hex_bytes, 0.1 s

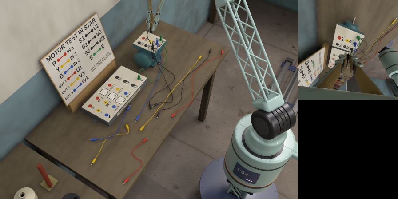R 8 1213 1479, -15 86 -49, 95 -2 -33, 10. Base. Camera 2281, 0 78 62, 100 1 0

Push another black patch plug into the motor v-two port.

8477C38AB80278D7F5FFB800800800
